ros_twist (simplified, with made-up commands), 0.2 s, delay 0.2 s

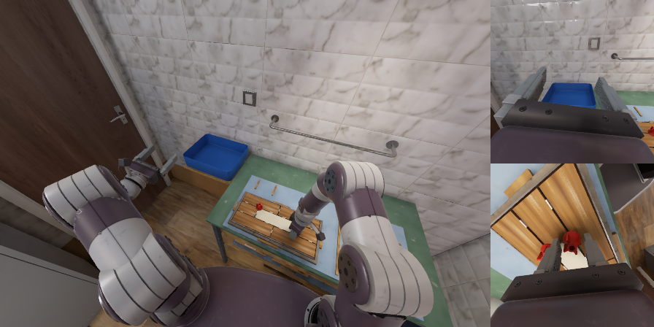R 379 -151 75, 0 0 -100, -82 57 0, 45. L 443 431 400, 98 -16 7, -14 -97 -21, 94. Base. Camera 22 17 826, 70 14 -70, 19 -98 0

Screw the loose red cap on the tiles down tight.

right_twist: {linear: {x: 0.002, y: -0.002, z: 0.001}, angular: {x: 0.01, y: -0.03, z: 2.00}}
right_gripper: {position: 0.045}
left_twist: {linear: {x: 0.000, y: 0.000, z: 0.000}, angular: {x: 0.00, y: 0.00, z: 0.00}}
left_gripper: {position: 0.094}
cmd_vel: {linear: {x: 0.000, y: 0.000}, angular: {z: 0.00}}
